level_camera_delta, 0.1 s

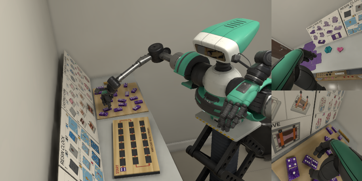R -245 946 1640, -1 100 2, -50 -2 87, 38, tips 15 20 124, 24 73 125, 6 73 125, -10 40 66, -21 39 60. L 285 573 849, -3 100 -1, 83 3 55, 96, tips 15 12 123, 21 -106 124, 4 -106 125, -13 -107 122, -28 -104 102. Base. Camera 992, -3 46 89, 100 7 0

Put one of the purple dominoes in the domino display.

R499501500500500500501t500500500m500500500r500500499l500500499 B500500500
